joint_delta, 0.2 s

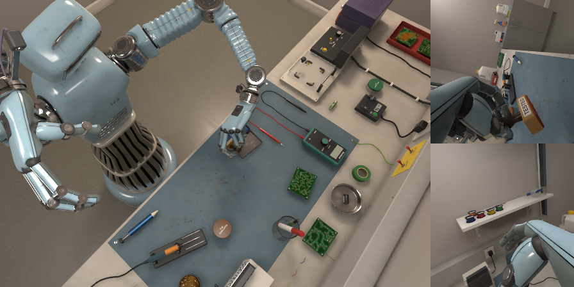R joints 16 147 46 101 110 -74 117, 460 -140 527, 48 57 -66, 73 -68 -5, 108, tips 16 23 126, 25 155 127, 7 155 127, -11 156 122, -28 156 103. L joints 103 93 -108 100 -4 44 47, 549 208 124, 59 -13 -80, 10 99 -9, 17, tips 16 -72 127, 26 -103 127, 7 -107 128, -9 -65 58, -21 -63 51. Torso joints 308. Camera 732 -122 968, -27 32 -91, 76 65 0

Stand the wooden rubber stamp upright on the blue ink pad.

R500500500500499500501500 L444569532552551484354485t501488496i498506499m500509498r500500500l501500500
